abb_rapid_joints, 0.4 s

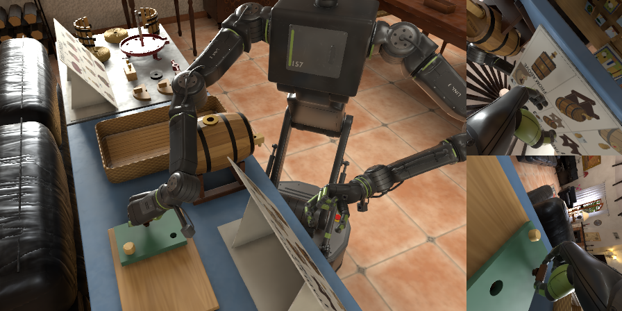R joints 74 17 -96 42 -138 89 -111, 608 -322 817, -36 -37 -86, 70 -71 1, 21, tips 15 23 124, 15 73 125, 6 44 69, -10 40 61, -21 39 55. L joints 41 58 -87 111 98 34 -133, 497 149 885, 100 -1 -1, 1 100 0, 50, tips 15 -14 125, 23 -79 125, 6 -79 125, -10 -40 66, -22 -39 60. Torso joints 417. Base. Camera 1101 160 1628, -68 -29 -67, -38 93 -2
T_ROB_R: MoveAbsJ [73.8,16.6,-95.8,41.7,-137.6,88.5,-110.5], vmax, fine, tool0;
T_ROB_R: g_MoveTo 20.6;
T_ROB_R: Set_thumb [15.2,22.5,124.1];
T_ROB_R: Set_index [15.0,72.5,125.1];
T_ROB_R: Set_middle [6.2,43.7,68.8];
T_ROB_R: Set_ring [-9.8,40.1,61.1];
T_ROB_R: Set_little [-21.0,39.5,54.7];
T_ROB_L: MoveAbsJ [41.3,57.8,-86.8,111.2,97.8,33.6,-132.6], vmax, fine, tool0;
T_ROB_L: g_MoveTo 49.8;
T_ROB_L: Set_thumb [14.6,-14.2,124.5];
T_ROB_L: Set_index [23.2,-79.2,125.3];
T_ROB_L: Set_middle [6.1,-78.7,125.0];
T_ROB_L: Set_ring [-9.9,-40.2,65.9];
T_ROB_L: Set_little [-21.6,-39.1,59.5];
Set_torso [416.9];
Set_base [0.0,0.0,0.0];

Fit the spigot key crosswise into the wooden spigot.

T_ROB_R: MoveAbsJ [74.6,17.4,-95.8,43.3,-137.3,89.6,-110.5], vmax, fine, tool0;
T_ROB_R: g_MoveTo 5.8;
T_ROB_R: Set_thumb [16.2,34.6,121.9];
T_ROB_R: Set_index [16.1,60.2,123.0];
T_ROB_R: Set_middle [6.2,43.7,64.4];
T_ROB_R: Set_ring [-9.8,41.1,57.7];
T_ROB_R: Set_little [-21.2,40.6,52.5];
T_ROB_L: Set_thumb [14.6,-13.8,124.5];
T_ROB_L: Set_index [23.1,-79.3,125.2];
T_ROB_L: Set_middle [6.1,-79.0,125.0];
T_ROB_L: Set_ring [-9.9,-40.3,66.0];
T_ROB_L: Set_little [-21.4,-39.1,59.5];
Set_base [0.2,-0.1,0.0];
